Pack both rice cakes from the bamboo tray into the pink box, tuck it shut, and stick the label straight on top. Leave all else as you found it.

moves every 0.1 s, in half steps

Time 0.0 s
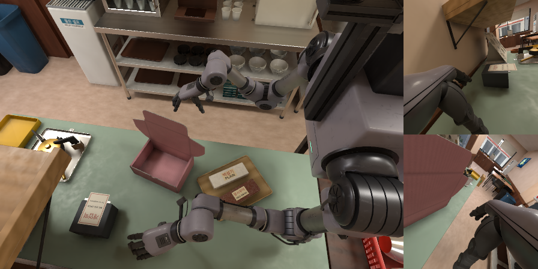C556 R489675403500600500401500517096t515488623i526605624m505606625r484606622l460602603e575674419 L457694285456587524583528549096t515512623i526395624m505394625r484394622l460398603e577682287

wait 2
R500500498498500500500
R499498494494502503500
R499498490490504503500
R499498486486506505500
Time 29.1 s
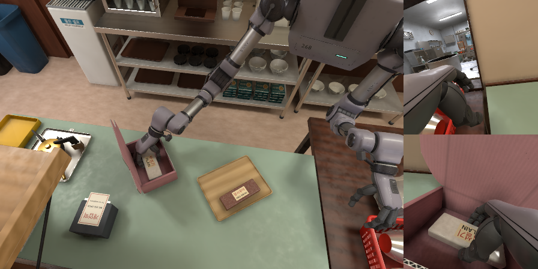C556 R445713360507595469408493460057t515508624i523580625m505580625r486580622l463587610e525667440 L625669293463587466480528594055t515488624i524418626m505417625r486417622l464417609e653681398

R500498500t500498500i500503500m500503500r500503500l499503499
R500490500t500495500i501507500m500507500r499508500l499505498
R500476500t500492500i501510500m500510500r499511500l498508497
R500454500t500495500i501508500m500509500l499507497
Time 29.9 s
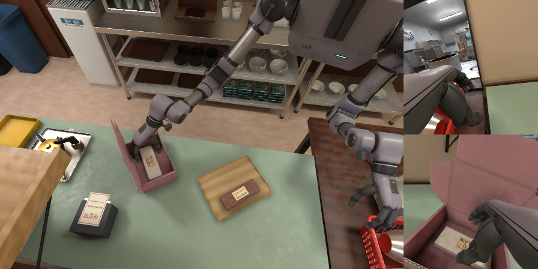C556 R449693359509595471410495456074t515502625i525591625m505591625r485591622l462594607e522666442 L625669293463587466480528594055t515488624i524418626m505417625r486417622l464417609e653681398

R580452462513464491500l500498501
R605472447515452488500l500498501
R621484443515446486500
R627492443511440487500l500498501
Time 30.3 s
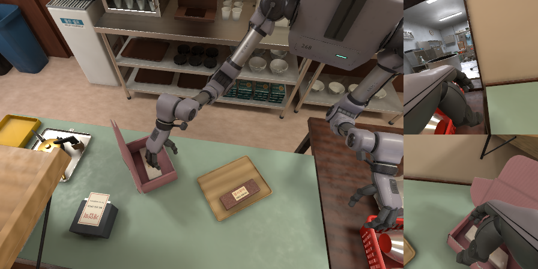C556 R471687349523596487430507429074t515502625i525591625m505591625r485591622l463592608e526666434 L625669293464587466480528594055t515488624i524418626m505417625r486417622l464417609e653681398

R631494442509436489500
R627498443505436491500
R631500442501432492500
R629504444495432492500
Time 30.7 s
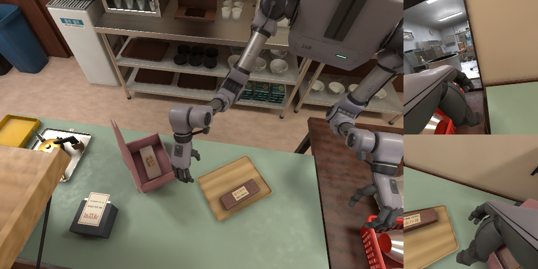C556 R498687338531595502470512405074t515502625i525591625m505591625r485591622l463591608e535666421 L625669293464587466480529594055t515488624i524418626m505417625r486417622l464417609e653681398

R625506447493432493500
R625510449489432493500
R624512451485432495500
R616514456483436496500
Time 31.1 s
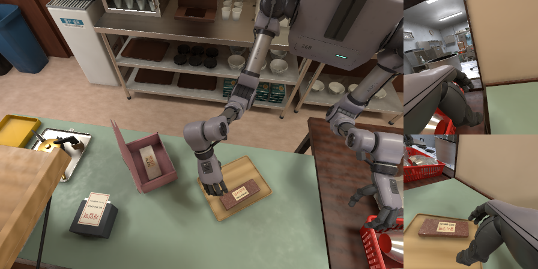C556 R524689328531595510518504402074t515502625i525591625m505591625r485591622l463591608e546664411 L625669293464587466480528594055t515488624i524418626m505417625r486417622l464417609e653681398

R607516461481442496500
R581512469483454496500
R552508483490470497500
R525506491496486498500
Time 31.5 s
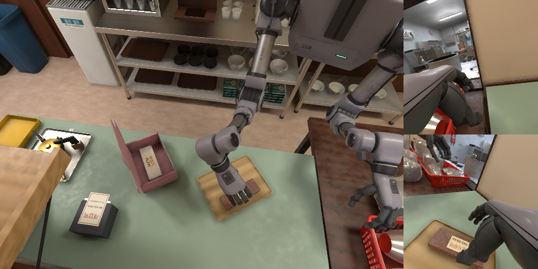C556 R539691323530595510546494411074t515502625i525591625m505591625r485591622l463591608e554662405 L625669293463587466480528594055t515488624i524418626m505417625r486417622l464417609e653681398

R510502497
hold
hold
R502514502
